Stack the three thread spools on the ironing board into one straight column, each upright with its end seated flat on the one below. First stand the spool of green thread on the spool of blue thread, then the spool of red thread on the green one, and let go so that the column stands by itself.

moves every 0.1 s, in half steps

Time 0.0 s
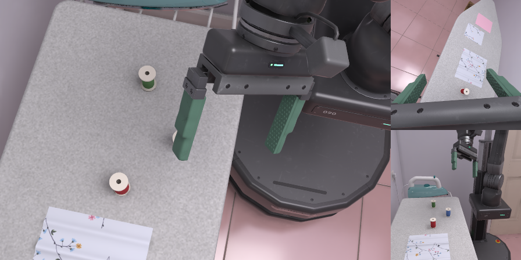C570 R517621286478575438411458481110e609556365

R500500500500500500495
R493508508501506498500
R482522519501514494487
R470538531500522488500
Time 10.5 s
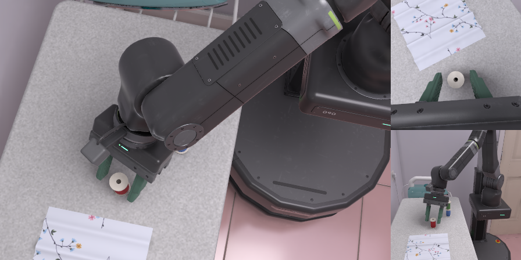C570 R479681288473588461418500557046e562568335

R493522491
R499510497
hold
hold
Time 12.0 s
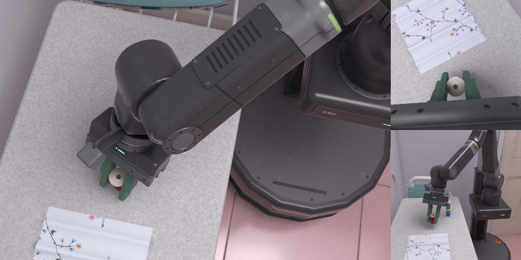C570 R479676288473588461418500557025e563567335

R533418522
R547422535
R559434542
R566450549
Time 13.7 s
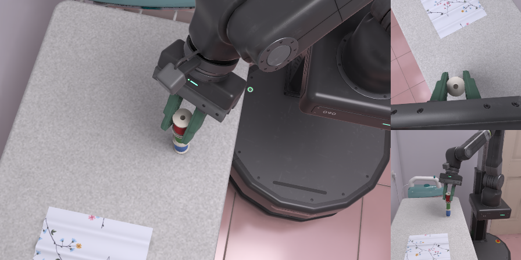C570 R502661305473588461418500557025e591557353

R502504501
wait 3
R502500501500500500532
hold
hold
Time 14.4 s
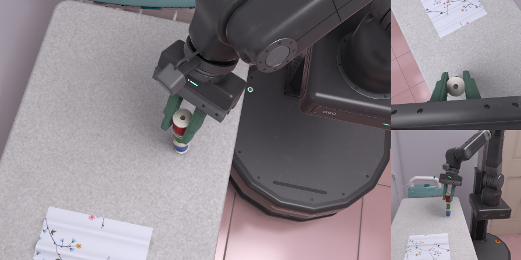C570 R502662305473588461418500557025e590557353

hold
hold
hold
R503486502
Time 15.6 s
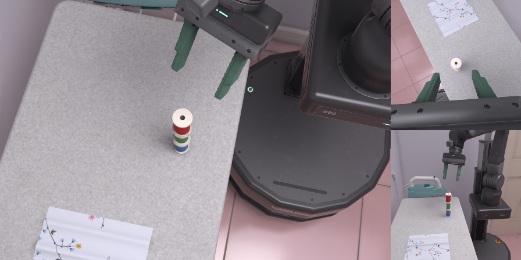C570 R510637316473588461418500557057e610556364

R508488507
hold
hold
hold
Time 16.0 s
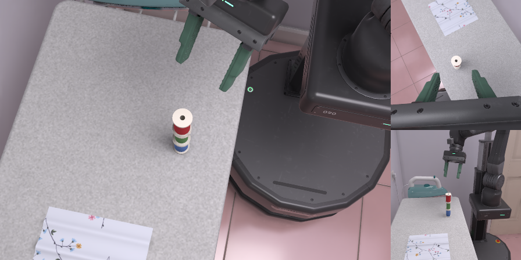C570 R511635317473588461418500557057e612556365

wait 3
R498500499
hold
R501500498
hold
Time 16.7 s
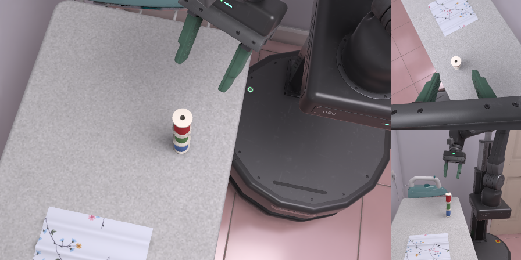C570 R510636317473588461418500557057e611556365

hold
hold
hold
hold
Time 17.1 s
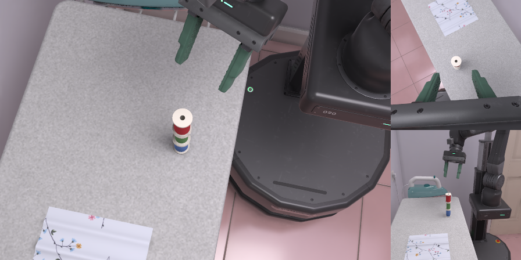C570 R510636317473588461418500557057e611556365

hold
hold
hold
hold
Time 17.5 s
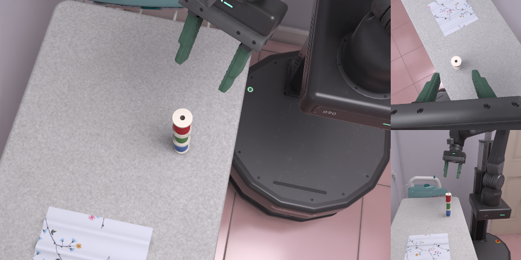C570 R510636317473588461418500557057e611556365

done
